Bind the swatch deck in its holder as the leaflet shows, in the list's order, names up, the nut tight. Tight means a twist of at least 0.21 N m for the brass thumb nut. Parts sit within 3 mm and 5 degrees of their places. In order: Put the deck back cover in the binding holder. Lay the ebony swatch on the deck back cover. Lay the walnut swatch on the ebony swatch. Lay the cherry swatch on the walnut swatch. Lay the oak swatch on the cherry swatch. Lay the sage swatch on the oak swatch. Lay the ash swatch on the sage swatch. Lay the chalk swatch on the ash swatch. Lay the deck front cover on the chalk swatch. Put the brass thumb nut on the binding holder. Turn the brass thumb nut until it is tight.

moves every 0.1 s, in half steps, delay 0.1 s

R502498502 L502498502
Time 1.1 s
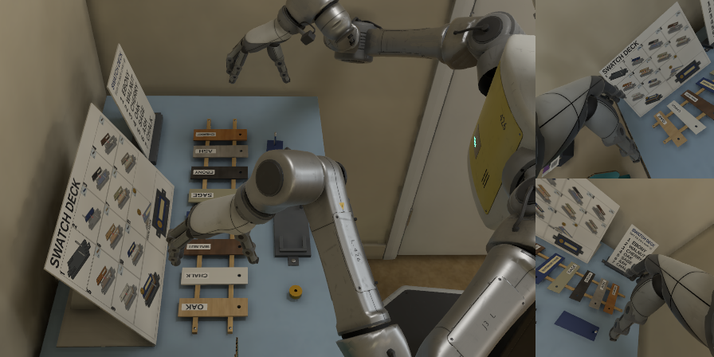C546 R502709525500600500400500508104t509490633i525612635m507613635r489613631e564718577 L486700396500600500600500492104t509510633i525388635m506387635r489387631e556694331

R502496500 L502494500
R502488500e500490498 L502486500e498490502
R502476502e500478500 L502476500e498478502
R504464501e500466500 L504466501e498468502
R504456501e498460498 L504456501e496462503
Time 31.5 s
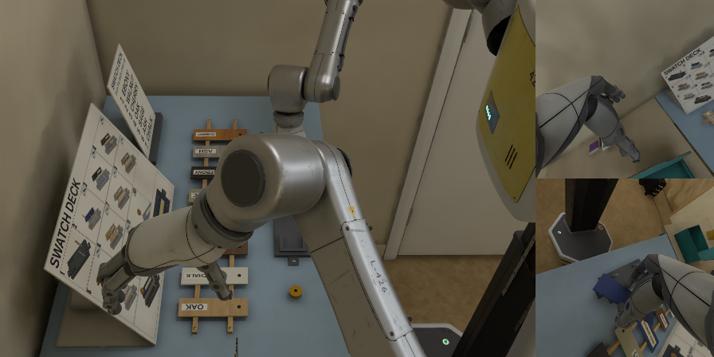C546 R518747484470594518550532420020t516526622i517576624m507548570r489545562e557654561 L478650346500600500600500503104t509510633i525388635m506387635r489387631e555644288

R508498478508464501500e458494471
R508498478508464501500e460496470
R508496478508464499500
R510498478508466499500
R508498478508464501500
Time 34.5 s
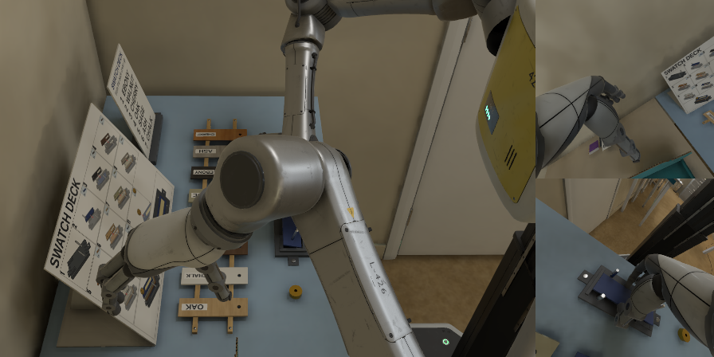C546 R522763468481598503598519502020t516526622i517576624m507548570r489545562e531663531 L478650346500600500600500503104t509510633i525388635m506387635r489387631e555644288

R502502502501496492500t500504499i501494497r500501500
R502502502501496492500
R500502502502498489500
R498504502501500484500
R496506501501502482500
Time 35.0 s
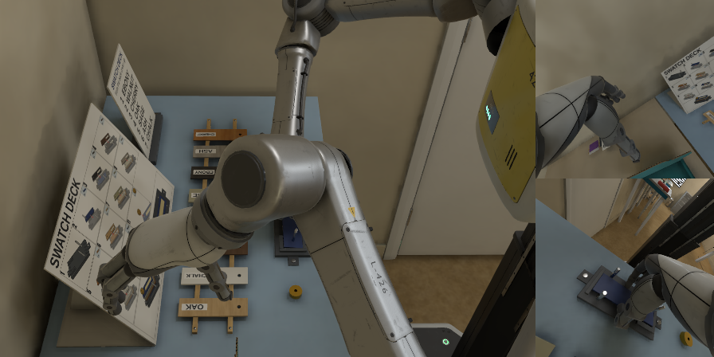C546 R522764468491600503600509505021t515525623i517575623m507548570r489546562e530664527 L478650346500600500600500503104t509510633i525388635m506387635r489387631e555644288

R496504501503502479500
hold
R500500502
R502500502500500500500
hold
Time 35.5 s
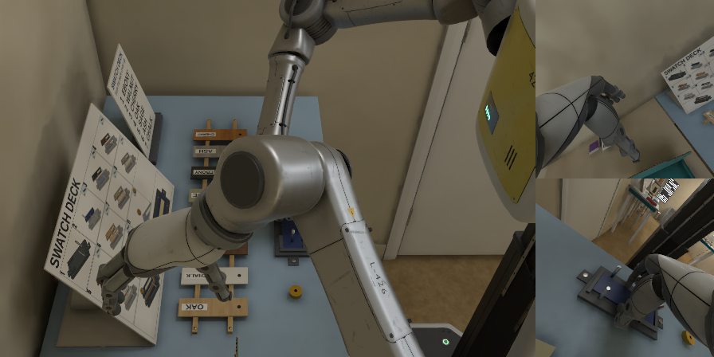C546 R522765468501600504600499504021t515525622i518576623m507548570r489546562e529666524 L478650346500600500600500503104t509510633i525388635m506387635r489387631e555644288

Rt500504499i500496499
Rt500501500i500499500
R502496502t500499500i500501500
hold
R502494502t500498500i500502500
R502484502t499495500i499505500m500499504r500499504
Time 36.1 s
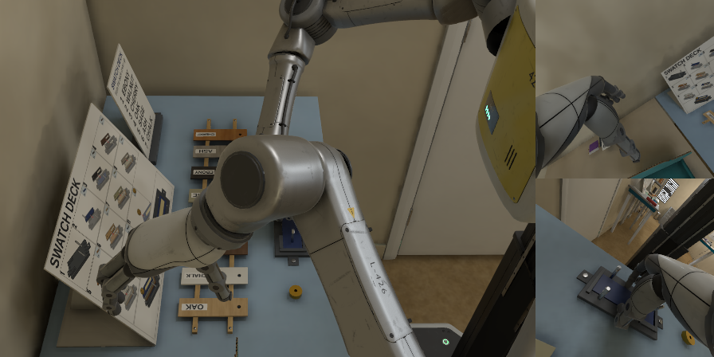C546 R522765468501600504600499504022t515525622i517577623m507548570r489546562e529665524 L478650346500600500600500503104t509510633i525388635m506387635r489387631e555644288

R502466502t499494500i499505501m500499507r500499506
R502448502i499504500m500499508r500499506e490466510
R502436502r500499505
R502438500i500501500m500500503
R502448502r500499502
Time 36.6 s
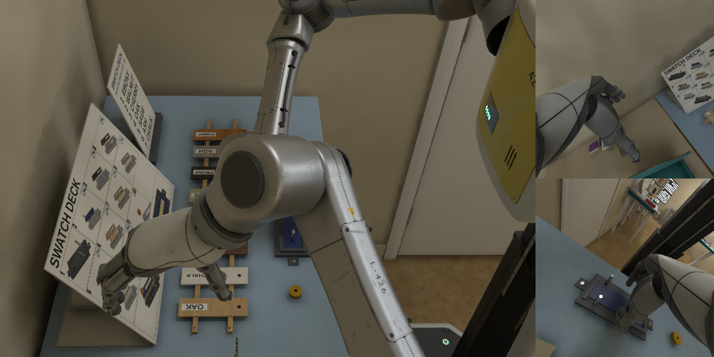C546 R522753468500600504600500504030t514518622i516582623m507547579r489544570e527657528 L478650346500600500600500503104t509510633i525388635m506387635r489387631e555644288

R502470502
hold
Rm500500501
hold
hold
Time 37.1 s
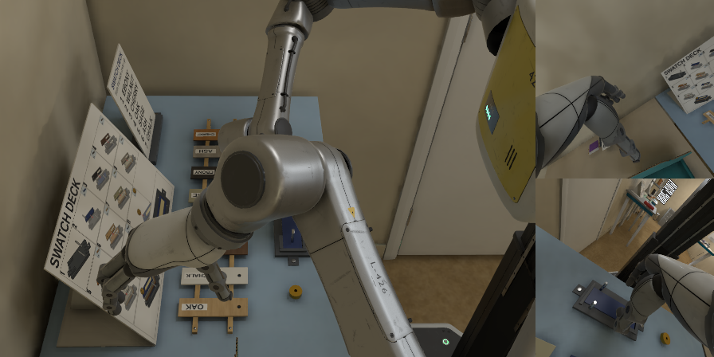C546 R522748468501600504600499504030t514518622i516583624m507547580r489543571e527655529 L478650346500600500600500503104t509510633i525388635m506387635r489387631e555644288

Rt499498502i500504504m499500504
Rt498491509i502513511m498505524
Rt496480511i504523511m498530546
Rt496477508i505520507m501557548
Rt497481502i506513501m502554529
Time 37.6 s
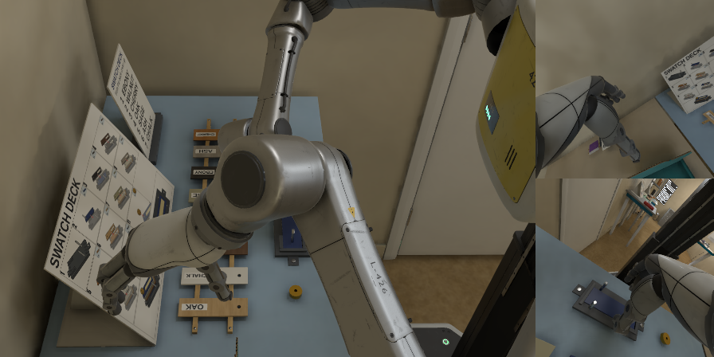C546 R522748468501600504600499504074t510500634i520606636m506573627r489543571e527655529 L478650346500600500600500503104t509510633i525388635m506387635r489387631e555644288

Ri505506499m501538508
Rm501517500
Rm500508500
R499498504500504500500t500502501i501501500m500497500
R482490515498520500500t501506501i501499500m500491500
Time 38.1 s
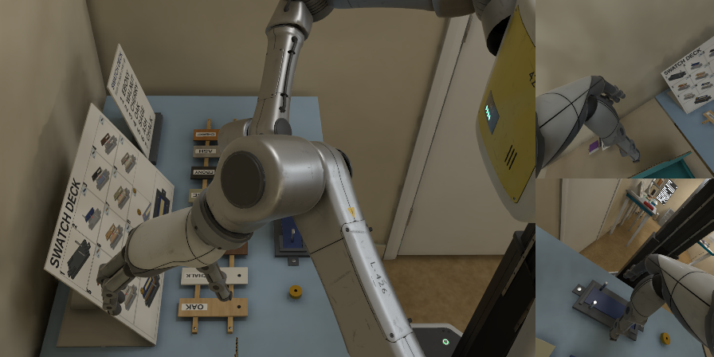C546 R522748468501600504600499503104t509490633i525609636m507612635r489543571e527655529 L478650346500600500600500503104t509510633i525388635m506387635r489387631e555644288

R467486530498538500500t501509501i501495500m500488500
R453492543498552500500t502509500i500491499m500489500
R445500548498556500500i500491499m500489500e521492537
R442506551498558500500i500491499m500489500e520494533
R442506551498558502500t501503499i500491500m500489500
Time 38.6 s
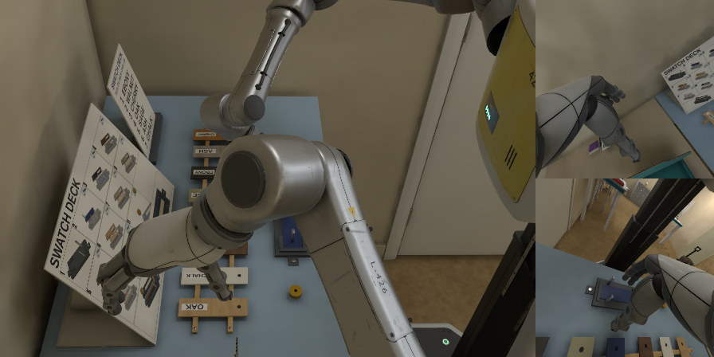C546 R509747478502600502591499459077t511502634i526597635m507593635r489543571e533652539 L478650346500600500600500503104t509510633i525388635m506387635r489387631e555644288

R442506551498558502500t501506500i500490500m500495500
R444506550498558502500t501509500i500494500m500496500
R443508548498558502500t502510500i500495500
R443508548498558502500t500501500i500499500e515504516
R443508548498558500500t500504500i500495500m500496499r500500499e512502512
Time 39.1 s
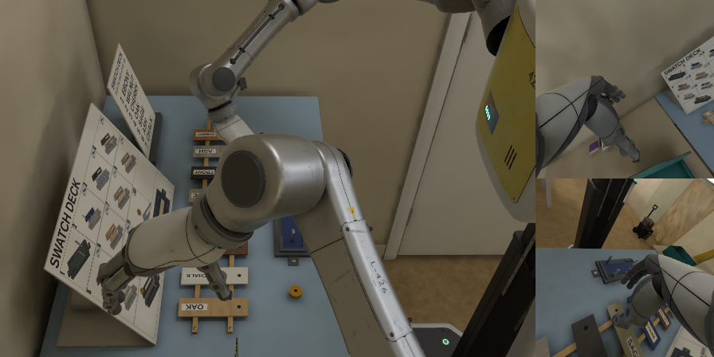C546 R493749492502600499557498418059t512512634i526587635m507586635r489543571e539653546 L478650346500600500600500503104t509510633i525388635m506387635r489387631e555644288

R441508549498556502500t500501500i500498500m500499500r500500501
R443512548498556502500t501504500i500499500
R449518543498556502500t500502500i500499500r500500501
R465530532498546502500t500506500i500497500m500498500r500500498
R479536518498534502500t500502500i500501500m500501500r500500499
